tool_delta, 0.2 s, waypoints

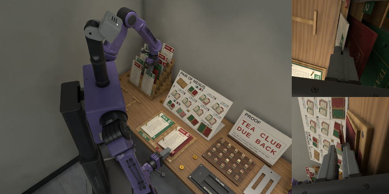R 139 1142 654, 75 0 66, 12 98 -13, 13. L 31 974 1208, -15 98 -13, 73 20 65, 2. Base. Camera 1177, 0 72 70, 100 0 0

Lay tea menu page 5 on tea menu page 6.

R500500500500500500500 L500501500499500500498 B500500500
